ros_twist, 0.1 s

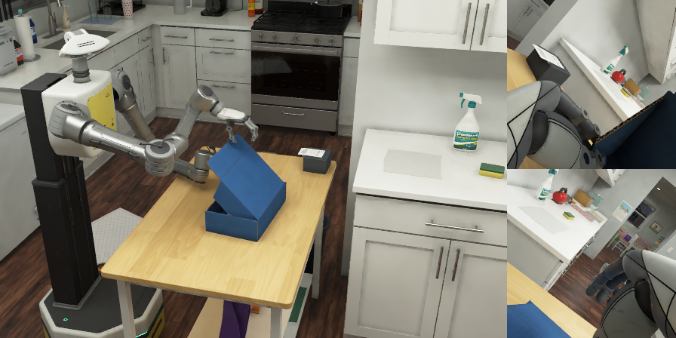R 694 48 311, 26 1 -96, 96 2 26, 64, tips 12 11 134, 25 91 136, 6 91 135, -12 92 131. L 715 150 126, 83 -54 -16, -54 -84 0, 1, tips 17 -38 134, 24 -56 135, 6 -55 135, -12 -50 131. Base. Camera 1169 -2017 1245, -18 87 -45, 98 21 0

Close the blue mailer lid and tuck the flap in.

right_twist: {linear: {x: -0.009, y: -0.002, z: -0.001}, angular: {x: 0.00, y: 0.00, z: 0.00}}
right_gripper: {position: 0.064}
right_thumb: {thumb_x: 0.000, thumb_y: 0.000, thumb_z: 0.000}
right_index: {index_x: 0.000, index_y: 0.000, index_z: 0.000}
right_middle: {middle_x: 0.000, middle_y: 0.000, middle_z: 0.000}
right_ring: {ring_x: 0.000, ring_y: 0.000, ring_z: 0.000}
left_twist: {linear: {x: 0.000, y: 0.000, z: 0.000}, angular: {x: 0.00, y: 0.00, z: 0.00}}
left_gripper: {position: 0.000}
left_thumb: {thumb_x: -0.010, thumb_y: 0.001, thumb_z: 0.000}
left_index: {index_x: 0.000, index_y: 0.000, index_z: 0.000}
left_middle: {middle_x: 0.000, middle_y: 0.000, middle_z: 0.000}
left_ring: {ring_x: 0.000, ring_y: 0.000, ring_z: 0.000}
cmd_vel: {linear: {x: 0.000, y: 0.000}, angular: {z: 0.00}}
